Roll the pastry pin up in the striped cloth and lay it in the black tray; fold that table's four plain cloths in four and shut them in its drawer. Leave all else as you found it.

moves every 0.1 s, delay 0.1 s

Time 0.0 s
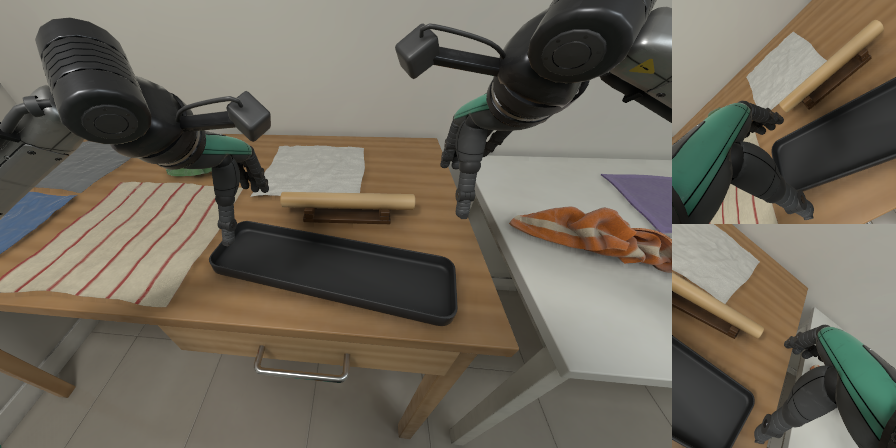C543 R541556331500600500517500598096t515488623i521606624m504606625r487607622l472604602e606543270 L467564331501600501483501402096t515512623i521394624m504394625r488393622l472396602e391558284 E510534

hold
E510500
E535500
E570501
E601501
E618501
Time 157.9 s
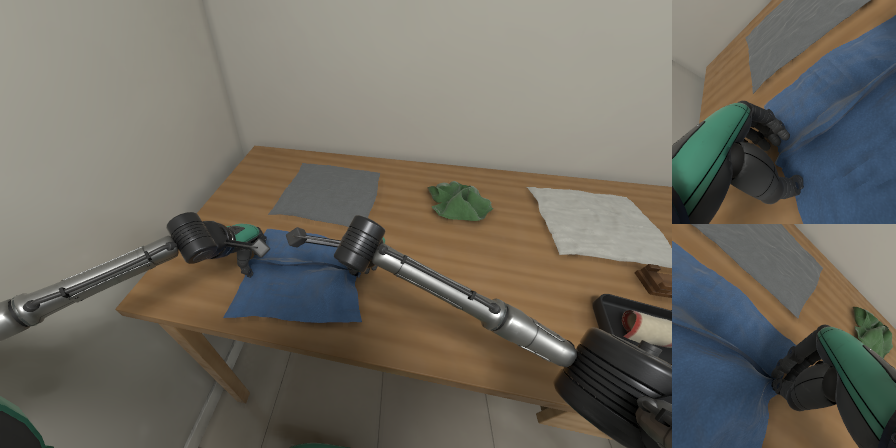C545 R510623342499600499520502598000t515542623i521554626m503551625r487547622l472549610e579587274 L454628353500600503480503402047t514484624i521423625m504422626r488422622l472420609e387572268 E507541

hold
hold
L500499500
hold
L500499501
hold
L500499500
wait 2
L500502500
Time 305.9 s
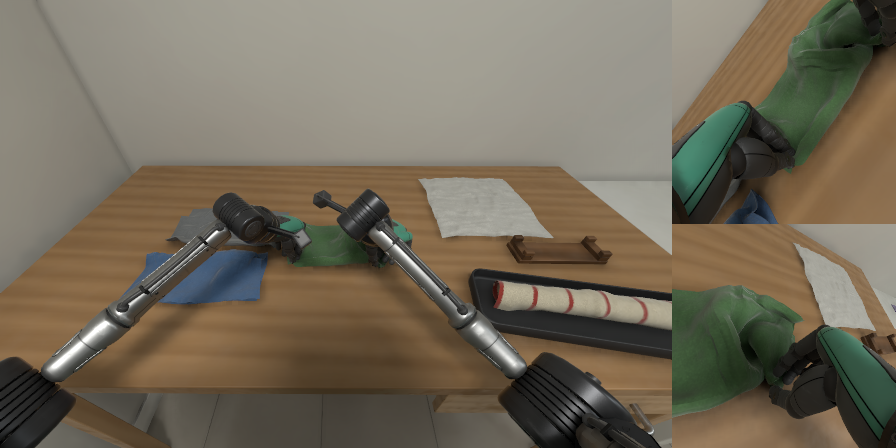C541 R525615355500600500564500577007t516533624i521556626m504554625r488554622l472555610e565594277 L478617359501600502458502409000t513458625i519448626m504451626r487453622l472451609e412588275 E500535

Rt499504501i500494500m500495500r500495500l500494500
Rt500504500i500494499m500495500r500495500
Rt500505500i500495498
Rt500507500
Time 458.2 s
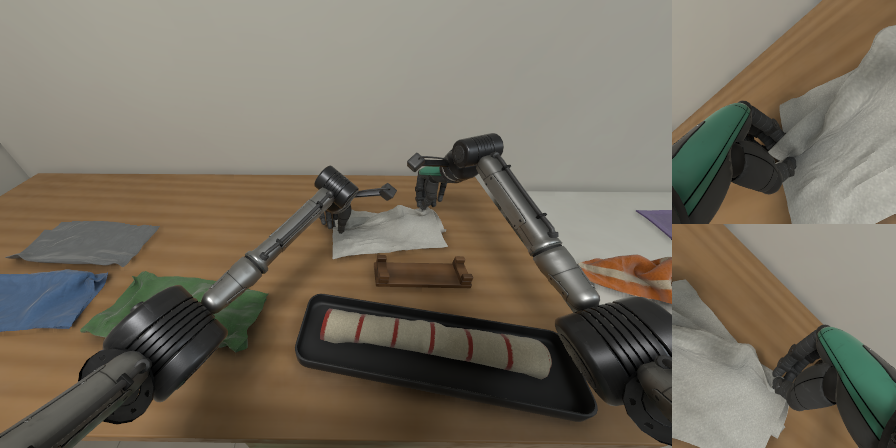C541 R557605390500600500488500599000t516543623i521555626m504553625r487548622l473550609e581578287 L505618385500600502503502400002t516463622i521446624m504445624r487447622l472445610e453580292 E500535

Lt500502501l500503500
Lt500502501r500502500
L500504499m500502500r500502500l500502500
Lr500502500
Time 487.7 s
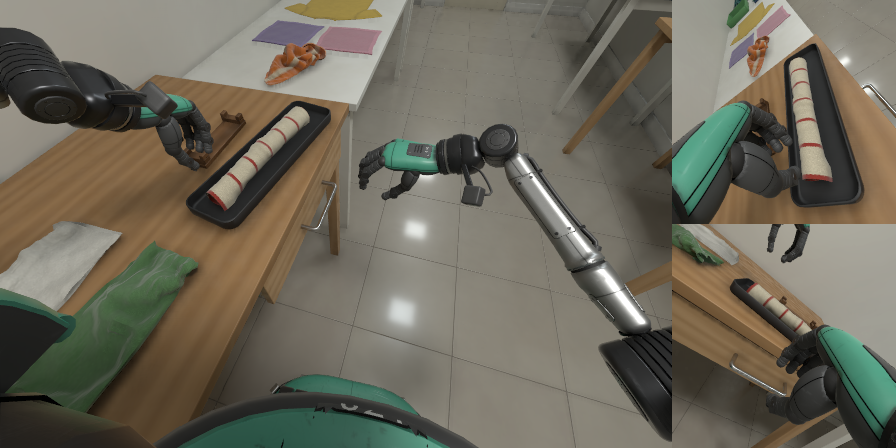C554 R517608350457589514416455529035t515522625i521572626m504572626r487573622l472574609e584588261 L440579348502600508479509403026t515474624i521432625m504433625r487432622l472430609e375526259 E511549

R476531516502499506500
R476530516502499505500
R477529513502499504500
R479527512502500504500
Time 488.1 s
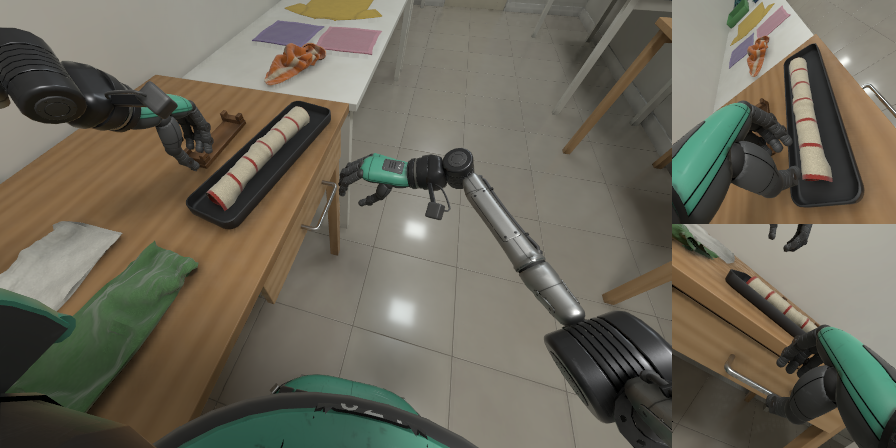C554 R507621357450585515419447526035t515522625i521572626m504572626r487573622l472574609e572589266 L440579348502600508479509403026t515474624i521432625m504433625r487432622l472430609e375526259 E511549

R483524510502500503500
R486519508501500502500
R489515506501500501500
R492510504501500501500
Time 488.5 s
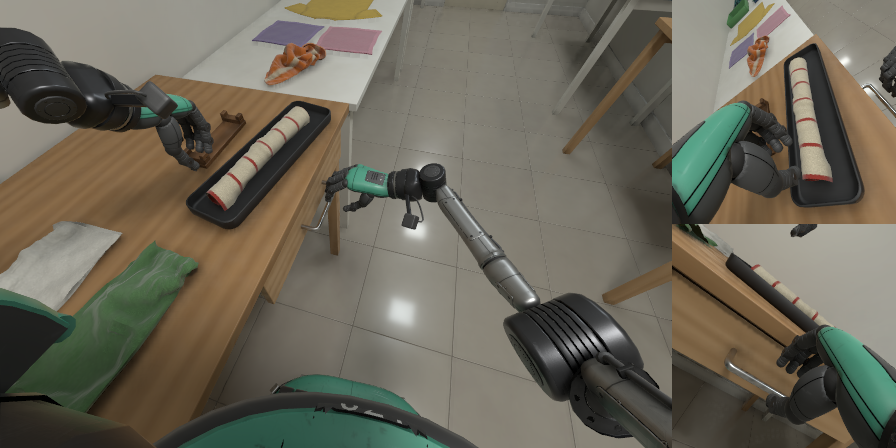C554 R500630361446582517421443525035t515522625i521572626m504572626r487573622l472574609e562588271 L440579348502600508479509403026t515474624i521432625m504433625r487432622l472430609e375526259 E511549

R496505502
hold
hold
hold
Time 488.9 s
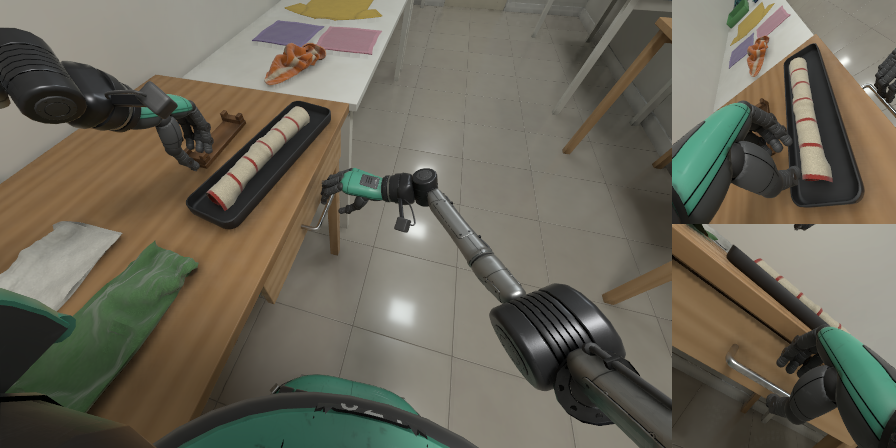C554 R498632362445582517422443525035t515522625i521572626m504572626r487573622l472574609e561587272 L440579348502600508479509403026t515474624i521432625m504433625r487432622l472430609e375526259 E511549

hold
R499501500
R498503500
R497504501
R496505501
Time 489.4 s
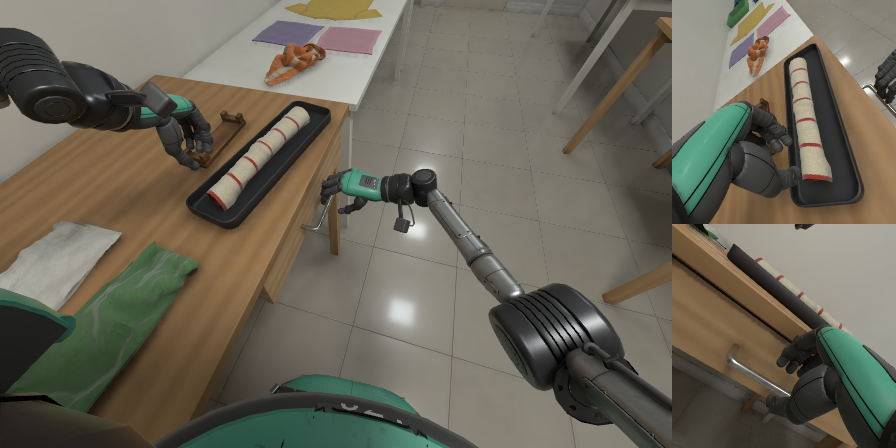C554 R497633362445582517422443525035t515522625i521572626m504572626r487573622l472574609e560587272 L440579348502600508479509403026t515474624i521432625m504433625r487432622l472430609e375526259 E511549

R497504501
R497504501e498495505
R497504501e498494506
R497505501e497495505
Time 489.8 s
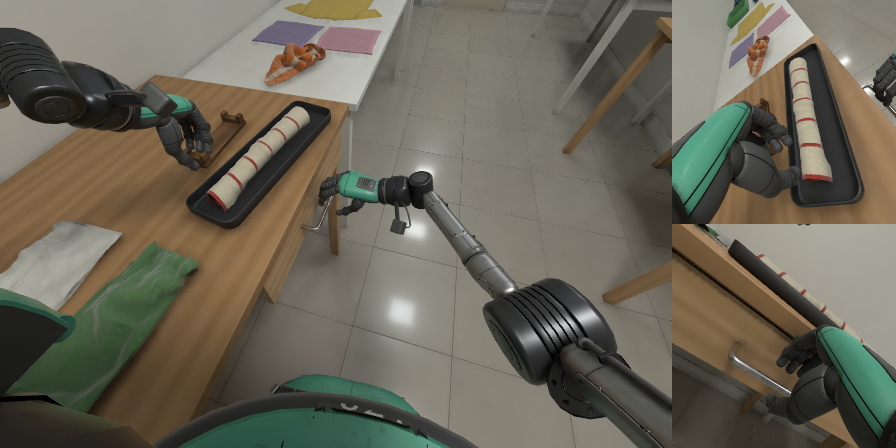C554 R496635362445582517422443524035t515522625i521572626m504572626r487573622l472574609e558585274 L440580348502600508479509403026t515474624i521432625m504433625r487432622l472430609e375526259 E511549

R496505501e495497504
R497504501e495497505
R497504501e495495505
R497504501e494494505
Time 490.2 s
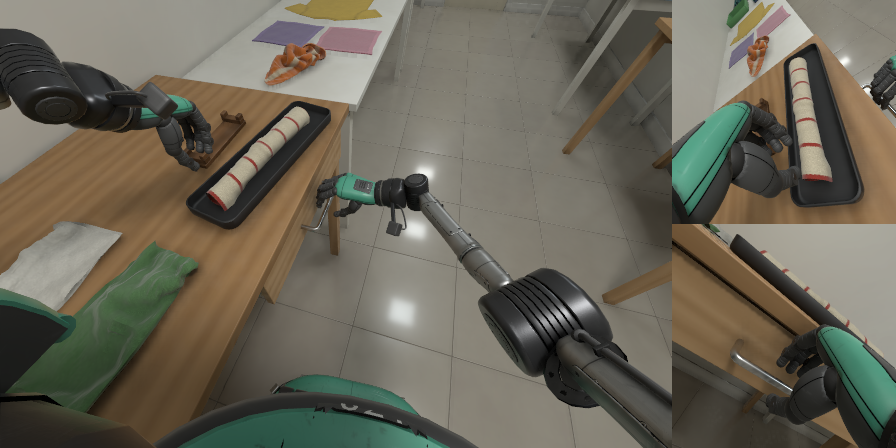C554 R495638363445582517422443525035t515522625i521572626m504572626r487573622l472574609e557583276 L440580348502600508479509403026t515474624i521432625m504433625r487432622l472430609e375526259 E511549

R496504501e493495506
R497504501e493495506
R497505501e493493506
R496505501e491491508
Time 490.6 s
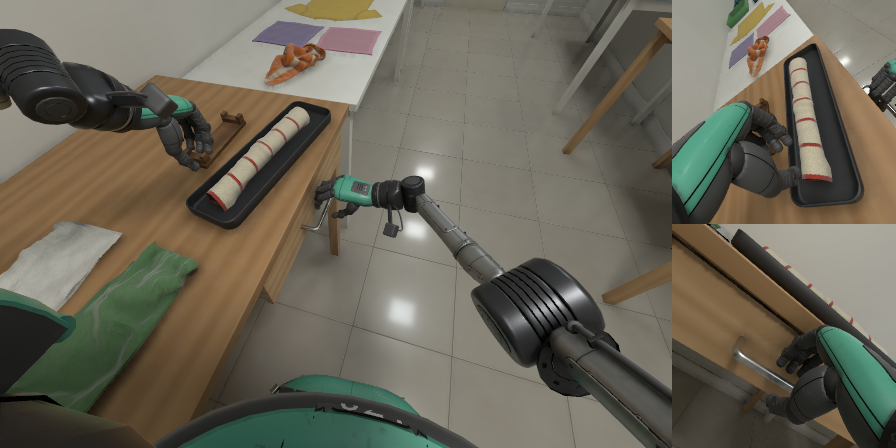C554 R493639363445582517422443525035t515522625i521572626m504572626r487573622l472574609e554580278 L440580348502600508479509403026t515474624i521432625m504433625r487432622l472430609e375526259 E511549

R497505501500500500500e490489508
R497504500e488488509
R498502500e486483510
R498502499e485481511
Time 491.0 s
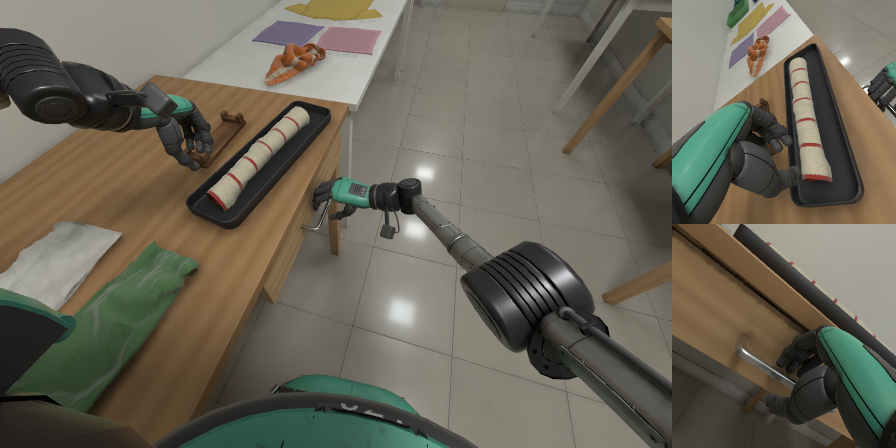C554 R492642364445582517422442525035t515522625i521572626m504572626r487573622l472574609e549575282 L440580348502600508479509403026t515474624i521432625m504433625r487432622l472430609e375526259 E511549

R498500499e490486508
Re496495503
hold
hold
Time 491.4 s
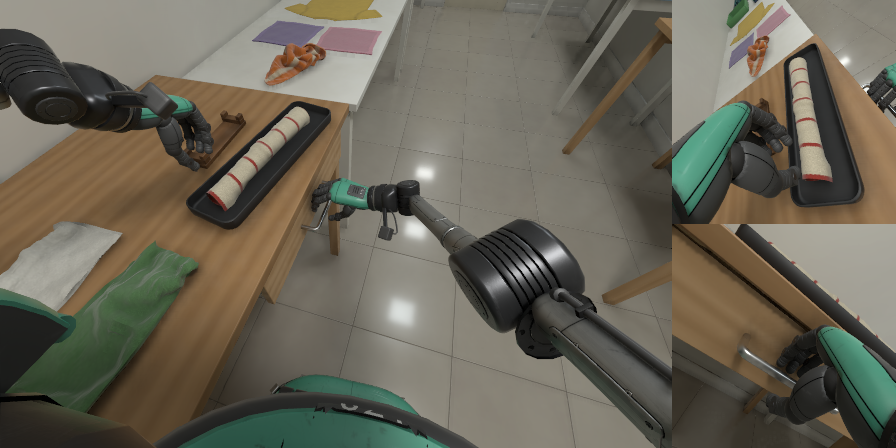C554 R491642363445582517422443524035t515522625i521572626m504572626r487573622l472574609e546571284 L440580348502600508479509403026t515474624i521432625m504433625r487432622l472430609e375526259 E511549

Rt500504500i500496500m500496500r500497500l500498500
Rt500506500i500494500m500494500r500495500l500495500
Rt500506500i500493500m500494500r500495500
Rt500505500i500493500m500494500r500495500l500495500
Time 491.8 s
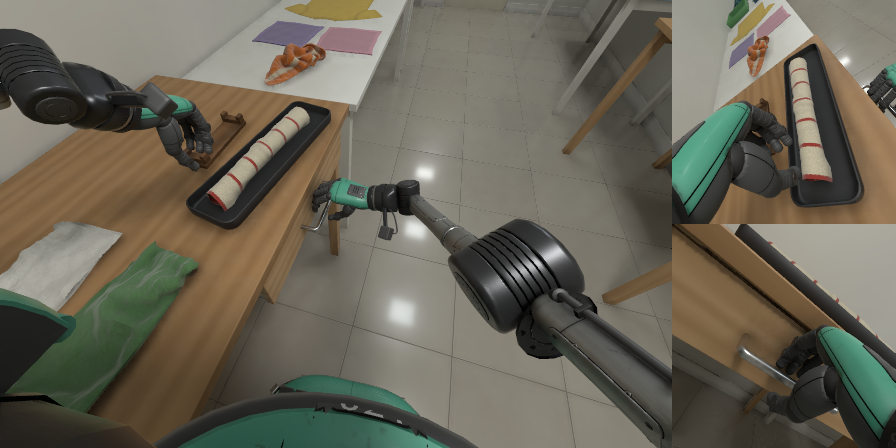C554 R491642364445582517422443525027t515526625i521568626m504567626r487569622l472571609e546571284 L440580348502600508479509403026t515474624i521432625m504433625r487432622l472430609e375526259 E511549

Rt500505500i500493500m500494500r500495500l500495500
Rt500504500i500493500m500494500r500495500l500494500
Rt500505500i500493500m500494500r500495500l500494500
Rt500505500i500493500m500494500r500495500l500494500
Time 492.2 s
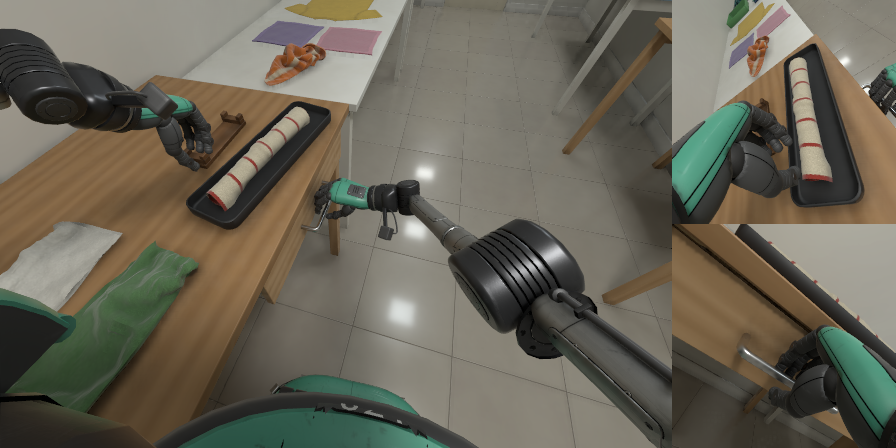C554 R491642364445582517422443525013t515532625i521559626m504560626r487563622l472564610e546571284 L440580348502600508479509403026t515474624i521432625m504433625r487432622l472430609e375526259 E511549

Rt500505499i500493499m500494499r500495500l500494500
Rt500505500i500494499m500494499r500495500l500494500
Rt500504500i500498499m500495500r500495500l501494500
Rt500504500m500497500r500495500l501499499
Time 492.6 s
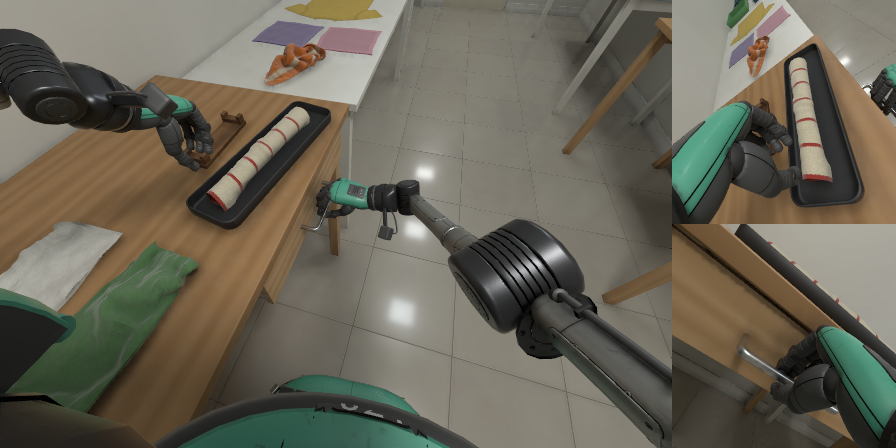C554 R491642364445582517422443525001t515537624i521554626m504553625r487557622l472557610e546571284 L440580348502600508479509403026t515474624i521432625m504433625r487432622l472430609e375526259 E511549

Rt500507498i499494498m500499499r500492500l501497499
Rt502523489i498485494m500495496r501496498
Rt505536479i498477489m501491494r502493497l501497499
Rt506539475i498475487m501490494r502492496l501497499
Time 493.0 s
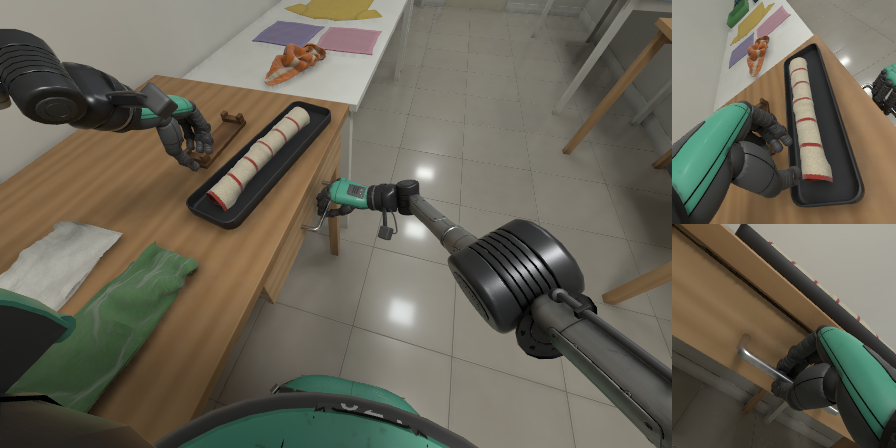C554 R491642363445582517422443524000t515541624i520552625m504550624r487553622l472557610e546572284 L440580348502600508479509403026t515474624i521432625m504433625r487432622l472430609e375526259 E511549

Rt506537477i499476488r501494497
hold
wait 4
R503498500
R504498499
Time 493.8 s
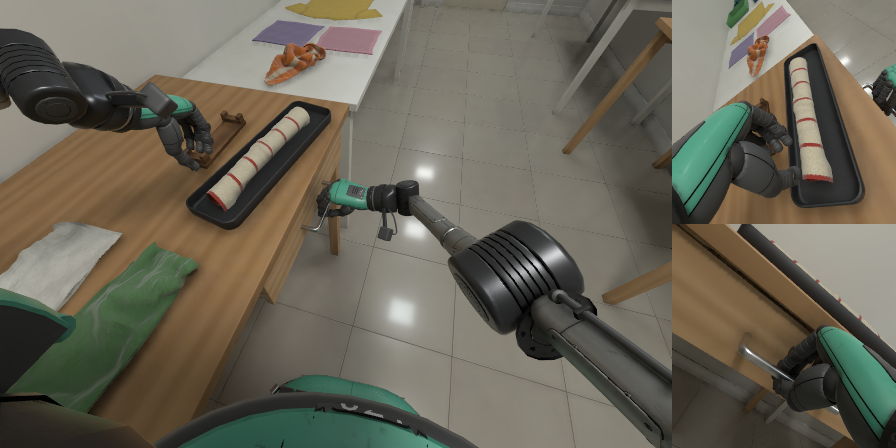C554 R491642363446582517421443524000t515542623i521552625m506549623r488552621l472558610e547572283 L440580348502600508479509403026t515474624i521432625m504433625r487432622l472430609e375526258 E511549

R507498499
R509498499
R511498498
hold
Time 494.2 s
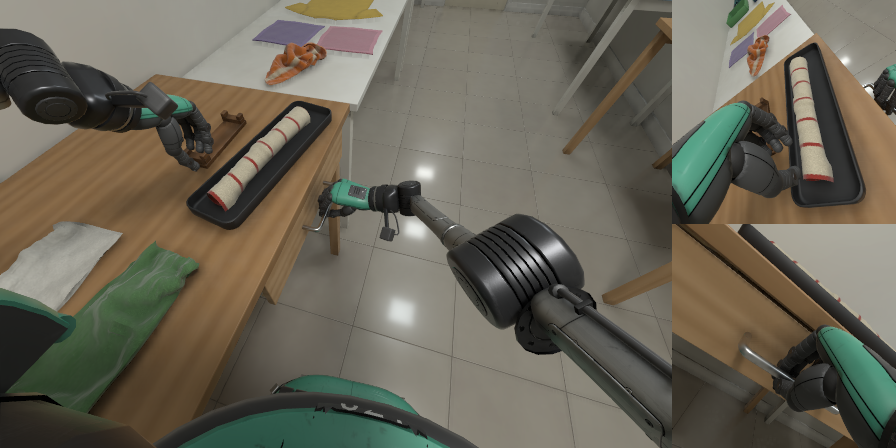C554 R493642363446582517421443524000t515543623i521552626m506549623r488553622l472558610e546570284 L440580348502600508479509403026t515474624i521432625m504433625r487432622l472430609e375526258 E511549

hold
R505498500
hold
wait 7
Re504499502
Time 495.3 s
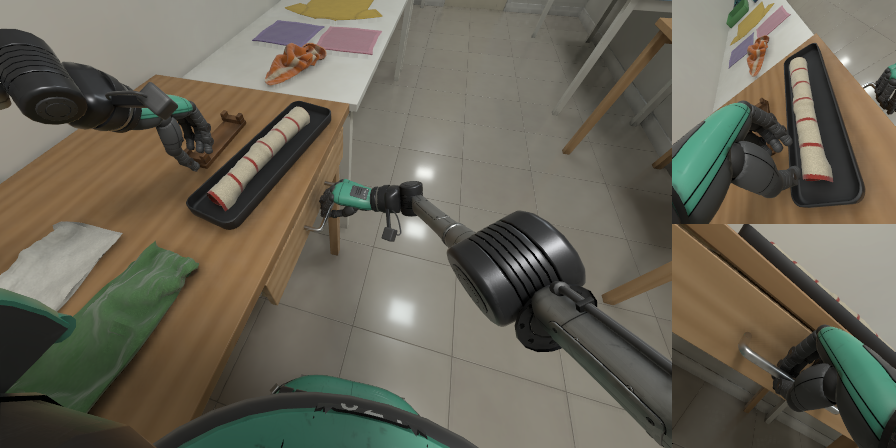C554 R493642363445582517421443524000t515543623i521552626m506549623r488553622l472558610e546569285 L440580348502600508479509403026t515474624i521432625m504433625r487432622l472430609e375526259 E511549

Re506499502
Re506498503
R505498500499500501500e506497503
Re506497503
